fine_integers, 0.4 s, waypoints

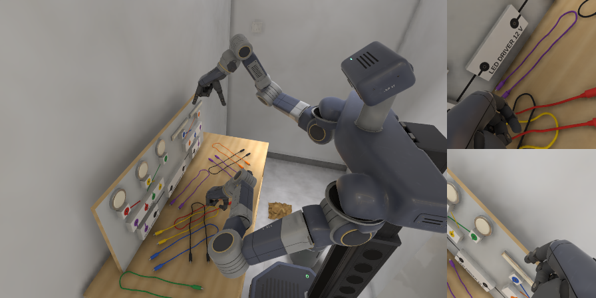R 534 -212 463, 0 0 -100, 99 17 0, 72, tips 15 -12 123, 15 105 124, 6 44 74, -10 40 66, -21 39 60. L 459 -41 60, 5 13 -99, -94 35 0, 11, tips 17 -28 106, 18 -66 108, 6 -43 74, -10 -40 66, -21 -39 60. Base. Camera 302 626 878, 16 -79 -59, -98 -21 2
53448,-21196,46263,-20265,-23982,7,7187,1510,-1229,12299,1549,10549,12380,592,4367,7420,-988,3971,6595,-2137,3884,5975,45872,-4061,6028,-17231,24869,1234,1109,1745,-2844,10629,1752,-6562,10781,624,-4344,7435,-979,-4032,6632,-2118,-3894,5996,0,0,0

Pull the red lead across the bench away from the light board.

53404,-21099,46298,-20272,-23984,-33,7104,1492,-1200,12307,1569,10563,12422,592,4366,7409,-993,4007,6603,-2076,3899,6005,45993,-4079,4584,-17221,24811,1212,1126,1732,-2821,10669,1770,-6502,10795,622,-4351,7440,-980,-4032,6635,-2089,-3898,6008,-9,-8,0
